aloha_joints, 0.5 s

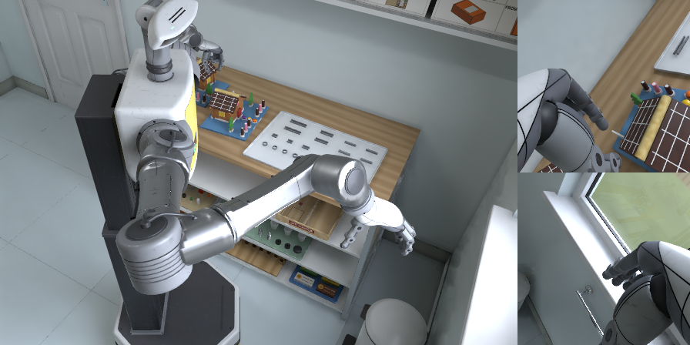R joints 78 107 -66 127 86 -61 46, 543 -443 496, 0 0 -100, 100 0 0, 104, tips 9 -10 133, 25 112 135, 7 113 135, -11 113 131. L joints -43 30 60 128 59 -77 2, 149 689 228, 3 1 -100, -87 -50 -3, 18, tips 15 -27 134, 16 -75 136, 7 -47 80, -11 -43 71. Torso joints 842. Base. Camera 251 -1039 1265, 5 72 -69, 100 -3 4
[-0.751, 0.515, 1.052, 2.241, 1.037, -1.342, 0.030, 0.17, 0.015, -0.027, 0.134, 0.016, -0.075, 0.136, 0.007, -0.047, 0.080, -0.011, -0.043, 0.071, 1.364, 1.874, -1.150, 2.222, 1.495, -1.067, 0.797, 1.00, 0.009, -0.010, 0.133, 0.025, 0.112, 0.135, 0.007, 0.113, 0.135, -0.011, 0.113, 0.131, 0.842, 0.000, 0.000, 0.000]

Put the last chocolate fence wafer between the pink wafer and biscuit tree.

done
